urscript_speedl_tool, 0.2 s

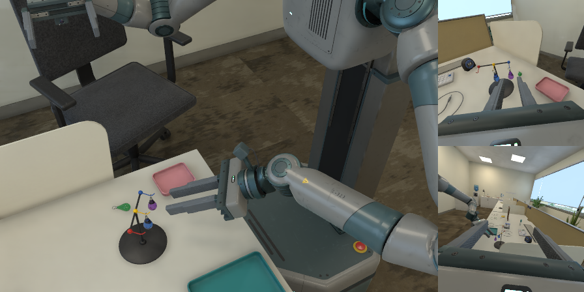R -354 493 865, 35 7 -93, -94 -1 -35, 128. L -107 744 589, -91 41 8, 9 0 100, 35. Camera 1582, -1 70 71, 100 1 0

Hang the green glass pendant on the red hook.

speedl(in_tool([0.000, 0.000, 0.000, 0.00, 0.00, 0.00]), a=5) # right
rq_move(0) # right
speedl(in_tool([0.000, -0.001, -0.007, 0.00, 0.00, 0.00]), a=5) # left
rq_move(186) # left
